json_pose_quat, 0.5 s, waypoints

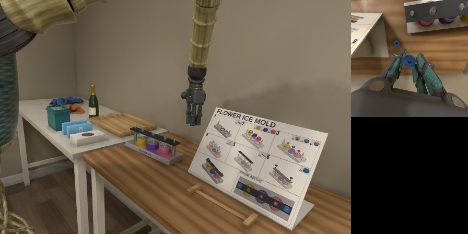R 770 -380 181, 1 0 -100, 59 81 1, 27. Base. Camera -172 -769 451, 86 44 -25, 47 -88 6
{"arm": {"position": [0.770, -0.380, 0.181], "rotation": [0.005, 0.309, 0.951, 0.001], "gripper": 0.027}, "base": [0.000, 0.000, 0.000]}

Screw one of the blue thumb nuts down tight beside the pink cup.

{"arm": {"position": [0.687, -0.350, 0.197], "rotation": [0.002, 0.135, 0.991, 0.001], "gripper": 0.017}}
